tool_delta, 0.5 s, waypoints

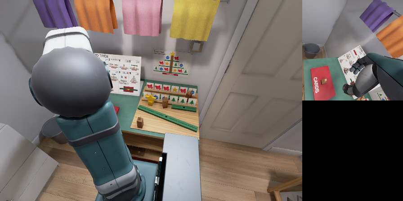R -306 430 572, -1 100 0, -39 -1 92, 41, tips 15 21 123, 21 75 125, 4 78 125. Base. Head -80 47. Camera 1650, 0 73 68, 100 0 0

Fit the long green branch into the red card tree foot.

R333431585500501543512t499492502i500505500m500502500 B500500500
